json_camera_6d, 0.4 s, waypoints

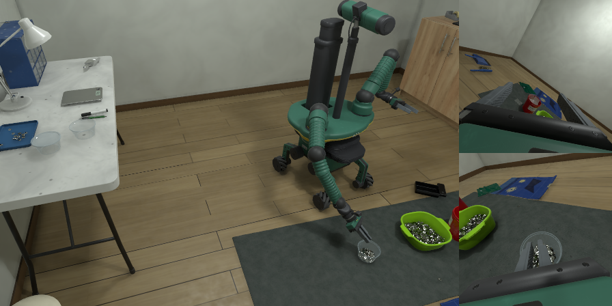R 778 485 1858, 62 78 0, -61 48 -64, 13. L 1228 -279 2217, 56 57 -59, -76 8 -65, 110. Base. Camera 1626, 0 -80 -59
{"right": {"position": [0.778, 0.485, 1.858], "rotation": [0.497, -0.397, -0.771, -0.606, 0.477, -0.636], "gripper": 0.013}, "left": {"position": [1.228, -0.279, 2.217], "rotation": [0.327, -0.815, -0.478, -0.758, 0.076, -0.647], "gripper": 0.110}, "base": [0.000, 0.000, 0.000]}

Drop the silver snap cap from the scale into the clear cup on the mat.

{"right": {"position": [0.791, 0.531, 1.869], "rotation": [0.497, -0.397, -0.772, -0.607, 0.478, -0.636], "gripper": 0.006}, "left": {"position": [1.228, -0.279, 2.217], "rotation": [0.326, -0.816, -0.478, -0.759, 0.076, -0.647], "gripper": 0.110}, "base": [0.000, 0.000, 0.000]}
